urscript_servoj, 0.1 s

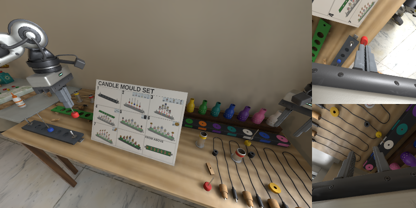R joints 112 50 -114 78 -74 87 -111, 511 -330 960, -1 0 -100, 69 73 0, 40. L joints 130 87 -107 111 -80 110 -40, 332 421 1022, 0 -1 -100, -91 -42 0, 1. Torso joints 357. Base. Camera 124 27 1246, 78 25 -58, 30 -95 0
servoj([1.9602, 0.8649, -1.9896, 1.3697, -1.2963, 1.5144, -1.9420]) # right
rq_move(162) # right
servoj([2.2622, 1.5207, -1.8687, 1.9305, -1.3893, 1.9203, -0.6962]) # left
rq_move(252) # left
set_torso([0.357])
set_base([0.000, 0.000, 0.0000])

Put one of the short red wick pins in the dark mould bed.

servoj([1.9267, 0.7484, -1.9943, 1.2005, -1.2685, 1.5018, -1.9899]) # right
servoj([2.2009, 1.6077, -1.9062, 1.8355, -1.5160, 1.8606, -0.8513]) # left
rq_move(255) # left
set_torso([0.356])
set_base([0.000, 0.000, 0.0003])
